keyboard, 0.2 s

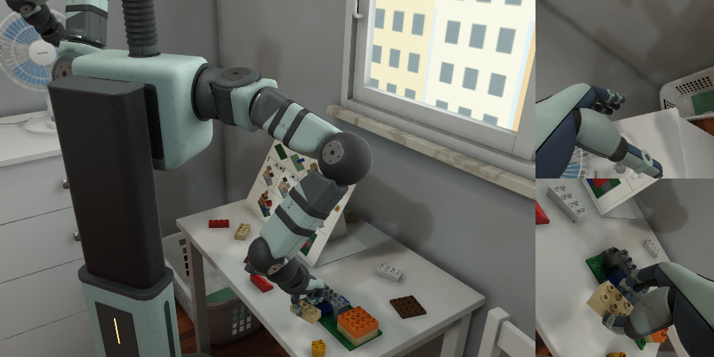R 74 730 852, 0 100 2, 69 -1 73, 26, tips 13 19 104, 20 58 105, 6 58 105, -8 34 53. L -563 325 1424, 0 100 0, -41 0 -91, 81, tips 13 10 103, 18 -89 104, 3 -90 105, -11 -90 102. Base. Camera 792, -1 43 90, 100 1 0

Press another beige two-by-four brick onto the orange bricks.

R> d45 r15 s3 e6 x14 thumb 0 1 0 ring 0 0 -1
